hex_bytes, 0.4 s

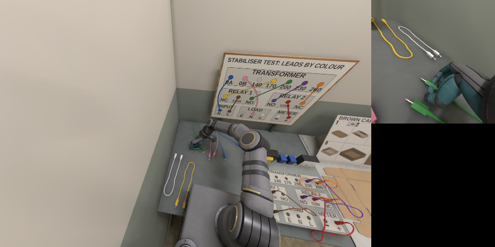R 69 767 405, 2 94 -34, -100 -1 -8, 2, tips 15 27 89, 16 47 90, 6 36 60. Base. Camera 765, 0 77 64, 100 0 0

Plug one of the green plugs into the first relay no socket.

800800800800800800FFF7FF7F580580280680C8018017DF800800800
